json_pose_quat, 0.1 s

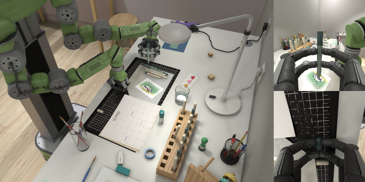R 390 115 0, 0 0 -100, -100 8 0, 9, tips 18 -13 131, 18 13 131, -18 6 132, -18 -6 132. L 512 241 187, 26 -97 0, -97 -26 0, 6, tips 19 11 129, 18 -11 128, -18 -11 128, -18 11 129. Base. Camera 887 -674 973, -30 61 -73, 91 41 -4
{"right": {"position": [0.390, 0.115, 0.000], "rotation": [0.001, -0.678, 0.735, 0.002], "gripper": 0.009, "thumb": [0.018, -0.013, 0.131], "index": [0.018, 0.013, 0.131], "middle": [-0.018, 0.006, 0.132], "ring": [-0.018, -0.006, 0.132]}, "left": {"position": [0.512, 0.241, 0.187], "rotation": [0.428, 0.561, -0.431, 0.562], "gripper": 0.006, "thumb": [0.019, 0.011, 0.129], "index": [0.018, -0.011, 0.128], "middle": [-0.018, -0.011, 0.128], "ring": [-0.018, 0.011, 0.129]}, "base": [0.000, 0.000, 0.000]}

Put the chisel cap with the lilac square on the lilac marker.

{"right": {"position": [0.390, 0.115, -0.001], "rotation": [0.000, -0.678, 0.735, 0.001], "gripper": 0.000, "thumb": [0.018, -0.003, 0.125], "index": [0.018, -0.002, 0.122], "middle": [-0.018, -0.011, 0.121], "ring": [-0.018, 0.010, 0.121]}, "left": {"position": [0.513, 0.241, 0.187], "gripper": 0.000, "thumb": [0.018, -0.001, 0.122], "index": [0.017, 0.008, 0.116], "middle": [-0.019, 0.008, 0.116], "ring": [-0.019, -0.010, 0.115]}}
